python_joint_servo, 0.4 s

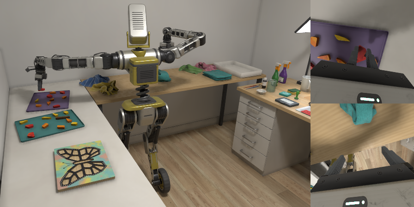R joints -8 110 26 121 -64 95 -142, 320 -338 257, 0 0 -100, 0 -100 0, 110. L joints 87 82 -95 62 85 -77 59, 384 664 83, 5 17 -99, 97 -23 1, 24. Torso joints 394. Base. Camera -1632 554 750, 85 -35 -39, -37 -93 1
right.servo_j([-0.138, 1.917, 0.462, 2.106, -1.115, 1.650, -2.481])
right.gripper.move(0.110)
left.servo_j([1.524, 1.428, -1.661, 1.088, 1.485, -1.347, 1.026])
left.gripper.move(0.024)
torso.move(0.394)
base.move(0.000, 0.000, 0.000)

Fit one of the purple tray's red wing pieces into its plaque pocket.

right.servo_j([-0.138, 1.917, 0.466, 2.105, -1.114, 1.653, -2.481])
left.servo_j([1.639, 1.791, -1.731, 1.462, 1.407, -1.430, 1.307])
left.gripper.move(0.000)
torso.move(0.393)
